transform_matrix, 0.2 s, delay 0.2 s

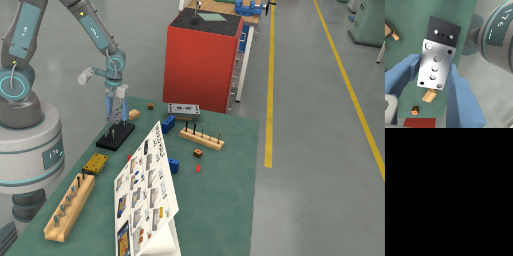R 342 156 111, -11 1 -99, -99 4 11, 58. Base. Camera 905 -1094 924, -14 83 -53, 97 23 11
matrix: -0.038 -0.994 -0.107 0.342 -0.999 0.037 0.010 0.156 -0.006 0.107 -0.994 0.111; gripper: 0.058
base: 0.000 0.000 0.000

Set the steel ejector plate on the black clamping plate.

matrix: -0.038 -0.994 -0.103 0.342 -0.999 0.038 0.002 0.154 0.002 0.103 -0.995 0.102; gripper: 0.048
